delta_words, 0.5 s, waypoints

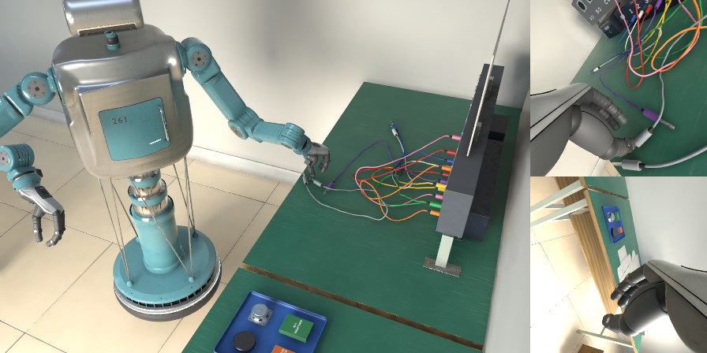R -600 888 901, -19 85 -50, 94 1 -34, 24, tips 15 27 124, 21 67 125, 4 66 125. L 136 1051 1358, 0 100 8, -79 5 -61, 24, tips 15 -27 124, 21 -66 125, 4 -66 125. Base. Camera 1114, -3 62 79, 100 4 0

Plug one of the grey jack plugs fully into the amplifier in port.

R right 0 open 1t500500500i500500500m500500500 L right 5 down 49 near 5 ccw 5 open 1t500500500i500500500 B500500500
